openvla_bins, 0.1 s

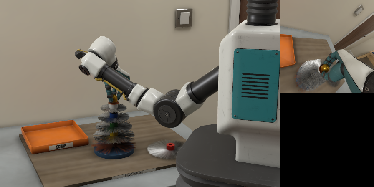R -96 13 1606, 0 96 30, 39 -27 88, 24, tips 15 26 125, 24 65 126, 6 64 126, -10 40 66, -22 39 59. Base. Camera 1468, 0 -96 -29

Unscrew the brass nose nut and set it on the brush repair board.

128 128 128 128 102 120 17 128 132 126 128 126 127 128 126 127 128 128 128 128 128 128 128 128 128
